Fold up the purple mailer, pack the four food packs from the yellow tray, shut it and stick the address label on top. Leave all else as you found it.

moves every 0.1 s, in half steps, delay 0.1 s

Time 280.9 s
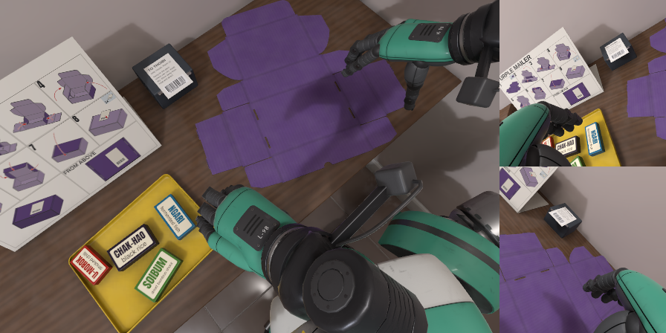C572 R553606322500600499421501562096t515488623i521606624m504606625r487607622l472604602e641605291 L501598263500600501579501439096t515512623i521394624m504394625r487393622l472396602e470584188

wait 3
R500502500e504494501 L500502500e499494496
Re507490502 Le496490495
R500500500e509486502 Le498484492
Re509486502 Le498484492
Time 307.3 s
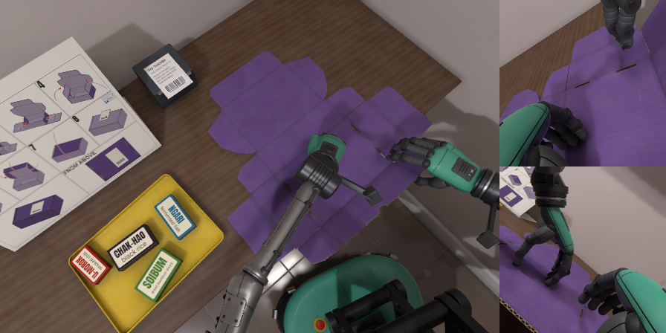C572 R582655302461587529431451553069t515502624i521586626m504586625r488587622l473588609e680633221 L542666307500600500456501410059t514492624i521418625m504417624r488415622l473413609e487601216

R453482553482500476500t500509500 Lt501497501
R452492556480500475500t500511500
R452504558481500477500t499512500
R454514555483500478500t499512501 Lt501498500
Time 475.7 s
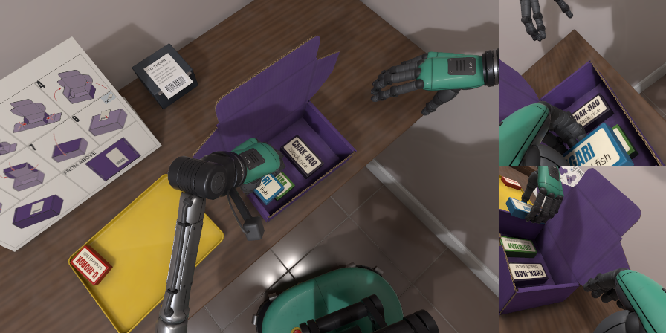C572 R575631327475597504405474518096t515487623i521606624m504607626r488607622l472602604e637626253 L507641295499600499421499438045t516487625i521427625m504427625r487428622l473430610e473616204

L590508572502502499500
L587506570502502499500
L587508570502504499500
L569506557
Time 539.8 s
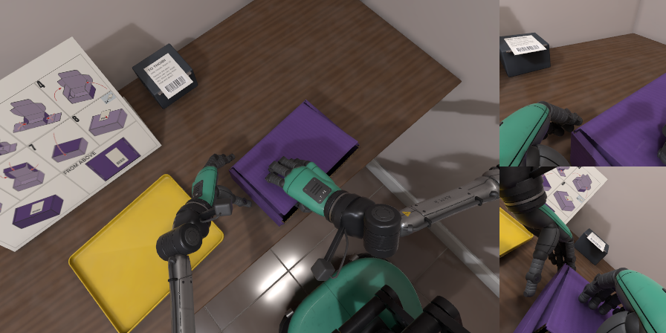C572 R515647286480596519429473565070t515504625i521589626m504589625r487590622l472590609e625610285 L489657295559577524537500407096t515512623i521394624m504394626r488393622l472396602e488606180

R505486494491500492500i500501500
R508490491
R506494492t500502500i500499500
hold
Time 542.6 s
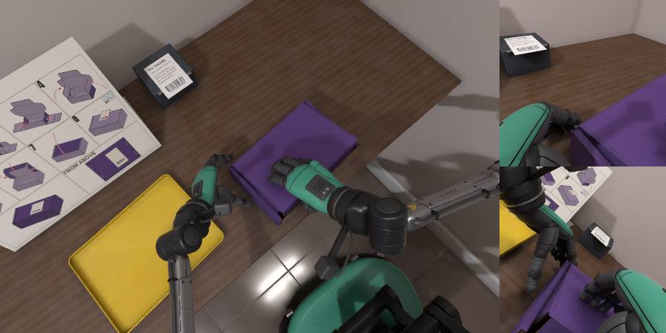C572 R519646284482597517429476566073t515503624i521591625m504592625r487591622l472592608e628610285 L489657295559577524537500407096t515512623i521394624m504394626r488393622l472396602e488606181

R507528496m500498500
R503530497m500497500
R503528497
R504526499
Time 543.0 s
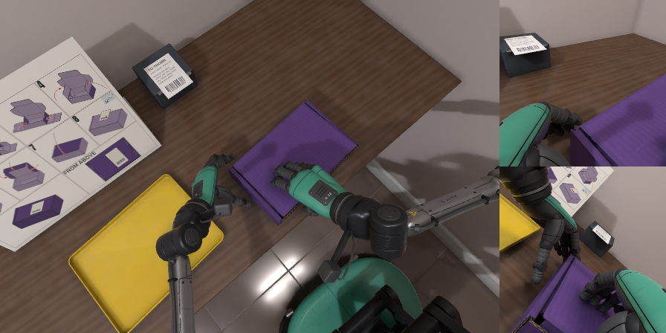C572 R519651283482597517429475565073t515503624i521590625m504592625r487591622l472592608e629612284 L489657295559577524537500407096t515512623i521394624m504394626r488393622l472396602e488606181

R502518499m500496501
hold
Rm500495501
hold
hold
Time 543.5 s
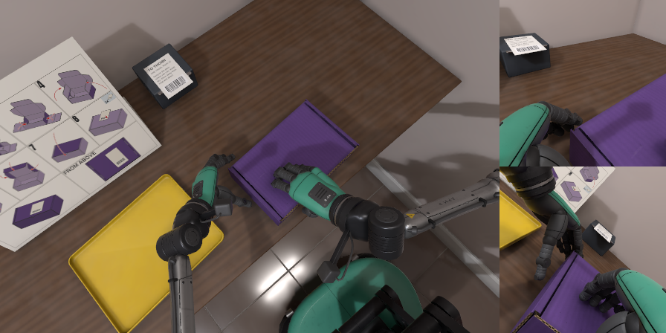C572 R519652283481597517429474565073t515503624i521590625m504592625r487591622l472592608e629613284 L489657295559577524537500407096t515512623i521394624m504394626r488393622l472396602e488606181

Rm501495500
Rm501494500
hold
hold
Rm500494500
hold
Rm500493500
hold
hold
hold
Rm500493500
Rm500492500
hold
hold
hold
hold
Rm500491500
hold
hold
hold
hold
hold
hold
hold
hold
hold
hold
Rm500491500
hold
hold
hold
hold
hold
hold
hold
Rm501492500
hold
hold
Rm500493500
hold
hold
hold
hold
hold
hold
hold
hold
hold
hold
Rm500494500
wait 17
Rm500495500
hold
hold
hold
hold
hold
hold
hold
hold
hold
Rm501494500
hold
R504494499t500504500i500496500m500494500r500495500l500496501 L489486497499498504500t500490501i500504501m500504499r500505500l500503502
R506456500498496499500t500510500i500490500m500489500r500490500l500490501e503476516 L462454490500498515500t500484502i500510501m500510500r500510500l500507504
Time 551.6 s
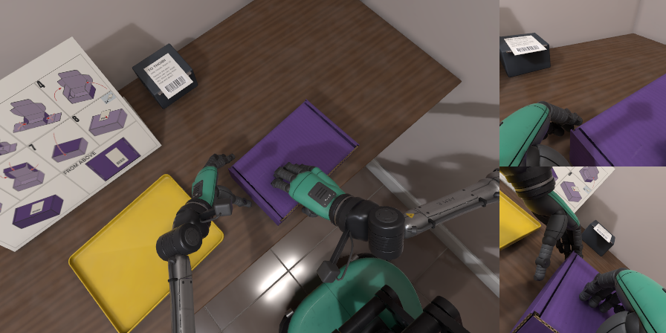C572 R520652283481597518429474565071t515503624i521590625m504590625r487590622l472592608e629613284 L489657295559577524537500407096t515512623i521395624m504394626r488393622l472396602e487606180

R510422514498488499500t500512500i500488500m500488500r500488500l500488501 L439426485498496530500t500484501i500512501m500512500r500512500l501509505
R517416537499472498500t500511500i500488500m500488500r500488500l500489500 L439422483499494546500t500487500i500512500m500512500r500512500l501510504
R523436556499458496500t500510500i500488500m500488500r500488500l500489500 L450434486497492555500t500488500i500511500m500512500r500512500l500509503
R526450567499452496500t500509500i500488500m500488500r500488500l500489500 L456440492499492559500t500487500i500511500m500512500r500512500l500508502
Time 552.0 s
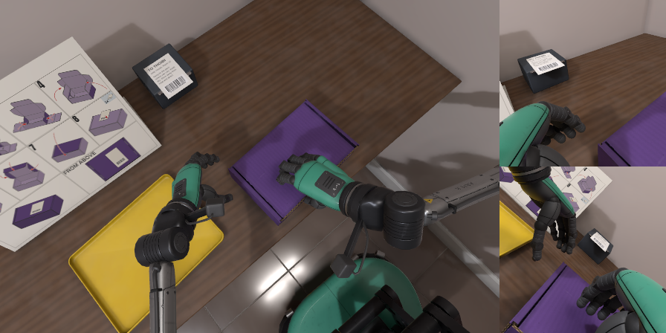C572 R522639287481597515421476556043t515517625i521575625m504574625r487576622l472577609e636603290 L478645292539589525540508409068t515492624i521410626m504409625r488409622l473407608e481595174

R525456572499450496500t500510500i500488500m500488500r500488500l500489500 L453444497500488558500t500488500i500511500m500512500r500512500l500511501
R523460572498450499500t500510500i500494500m500495500r500495500l500495500 L447450503509484558500t500496500i500511500m500512500r500512500l500513500
R521460573498450499500i500497500r500495500l500495500 L439454514518480553500t500498500i500505500m500505500r500505500
R521460573499452498500t500508498i500494499m500497499 L435462527529476543500t500498500i500505500m500505500r500504500
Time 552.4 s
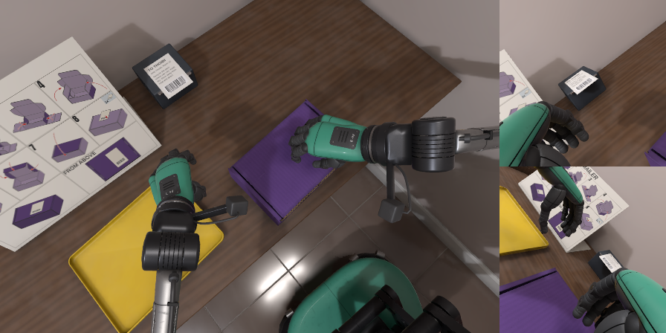C572 R527631301480598507406479526019t515528625i521563626m504562625r487564622l472566610e645593294 L466634292498596529542527413042t515481624i521424626m504424625r488424622l473422609e479591172

R524462574499452498500t500501500i500498500m500499500r500499500 L432472539541474534500t500493499i500504499m500502499r500502500
R524462574499452498500t500503499i500498499r500499500 L431482548548474528500t500501500i500502500m500501500r500501500
R521464571499452498500t501514496i499493498m500497499 L431486549550476523500t500501500m500501500r500501500e542572536
R519464563499454498500t500499500i499500500m499500500 L437490548548476521500e553572547
